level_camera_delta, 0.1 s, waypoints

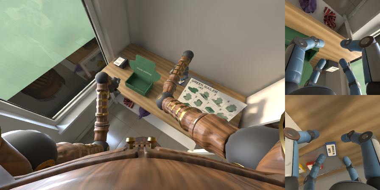R 335 864 641, 1 100 4, 31 -4 95, 99, tips 0 -60 179, 45 0 179, 0 59 179, -44 0 179. L -246 808 502, -1 93 36, -68 25 -69, 66, tips 0 42 178, 43 0 179, 0 -43 179, -42 0 178. Base. Head -1 62. Camera 1836, 0 88 47, 100 0 0

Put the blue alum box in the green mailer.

R510504504500509500501i500500500m500500500r501500500 L500500500500500500501t500499500i500500500m500500500r500500500 B500499500 E501500
